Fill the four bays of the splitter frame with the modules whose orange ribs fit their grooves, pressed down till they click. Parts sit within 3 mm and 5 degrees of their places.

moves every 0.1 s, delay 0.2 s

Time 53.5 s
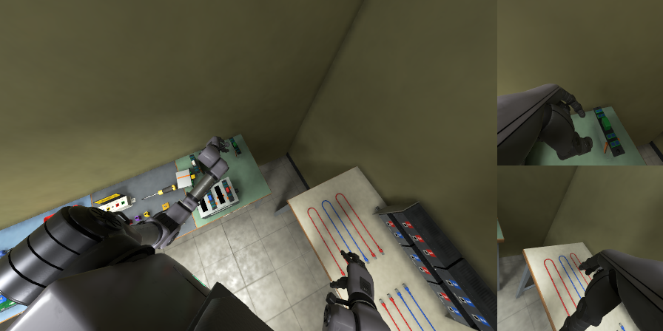C568 R584673217500600500557500582096t515488623i526605624m505606625r484606622l460602603e532635126 L472701358544587522556493417021t515479624i523429625m505457574r489460566l473462559e429653250

L503502504501498499500
hold
hold
L500500500
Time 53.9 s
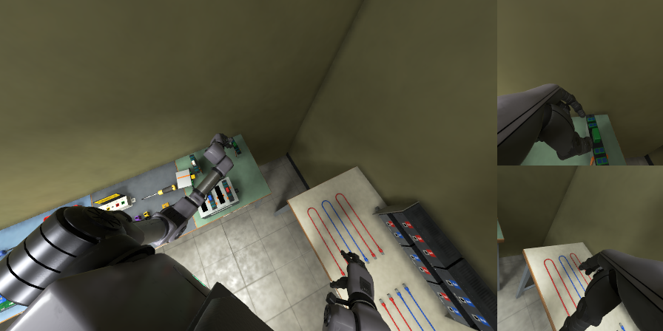C568 R584673217500600500557500582096t515488623i526605624m505606625r484606622l460602603e532635126 L475702363546584527561492421021t515479624i523429625m505457574r489460566l473462559e435653255

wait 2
L505505504
L510511508501501499500
L513515509
L510518507
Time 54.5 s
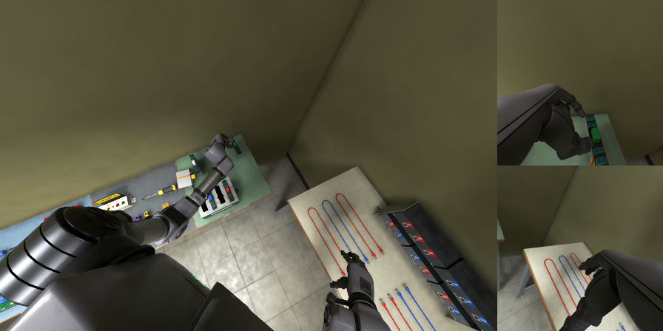C568 R584673217500600500557500582096t515488623i526605624m505606625r484606622l460602603e532635126 L476704364546584527561492421021t515479624i523429625m505457574r489460566l473462559e435653256

L507518505
L505518504
L503514502
L502510501
